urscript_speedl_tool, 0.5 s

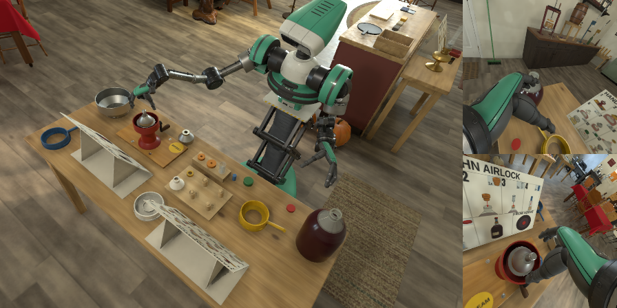R -353 919 1100, 0 100 0, -100 0 7, 91, tips 15 -6 125, 24 100 125, 6 100 125, -9 40 66, -21 39 60. L 402 842 672, -59 59 -55, -68 0 73, 96, tips 15 12 123, 21 -106 124, 4 -106 125, -13 -107 122, -28 -104 102. Base. Camera 1182, 7 74 67, 100 -9 0

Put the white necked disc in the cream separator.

speedl(in_tool([0.000, 0.000, 0.000, 0.00, 0.00, 0.00]), a=5) # right
rq_move(64) # right
set_thumb([0.000, -0.011, -0.002]) # right
set_index([-0.016, 0.010, -0.002]) # right
set_middle([0.000, -0.112, -0.078]) # right
set_ring([0.000, 0.000, 0.000]) # right
set_little([0.000, 0.000, 0.000]) # right
speedl(in_tool([0.000, 0.000, 0.000, 0.00, 0.00, 0.00]), a=5) # left
rq_move(0) # left
set_thumb([0.000, 0.000, 0.000]) # left
set_index([0.000, 0.000, 0.000]) # left
set_middle([0.000, 0.000, 0.000]) # left
set_ring([0.000, 0.000, 0.000]) # left
set_little([0.000, 0.000, 0.000]) # left
set_base([0.000, 0.000, 0.000])
